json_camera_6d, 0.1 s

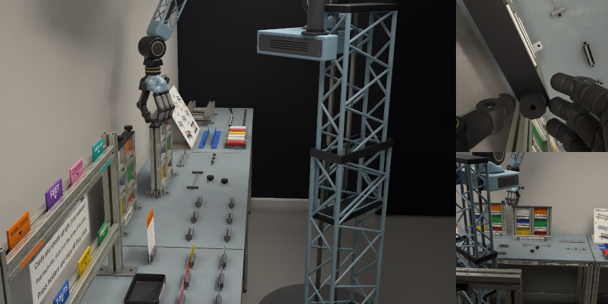R -289 -132 2254, 0 96 29, 85 16 -50, 38, tips 0 -32 176, 30 29 178, 0 30 178, -30 29 178. Base. Camera 1621, 1 -96 -28
{"arm": {"position": [-0.289, -0.132, 2.254], "rotation": [0.519, -0.250, 0.817, 0.855, 0.157, -0.495], "gripper": 0.038, "thumb": [0.000, -0.032, 0.176], "index": [0.030, 0.029, 0.178], "middle": [0.000, 0.030, 0.178], "ring": [-0.030, 0.029, 0.178]}, "base": [0.000, 0.000, 0.000]}

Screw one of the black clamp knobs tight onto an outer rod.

{"arm": {"position": [-0.291, -0.131, 2.254], "rotation": [0.361, -0.272, 0.892, 0.933, 0.112, -0.343], "gripper": 0.022, "thumb": [0.000, -0.023, 0.176], "index": [0.030, 0.020, 0.178], "middle": [0.000, 0.020, 0.178], "ring": [-0.030, 0.021, 0.178]}, "base": [0.000, 0.000, 0.000]}
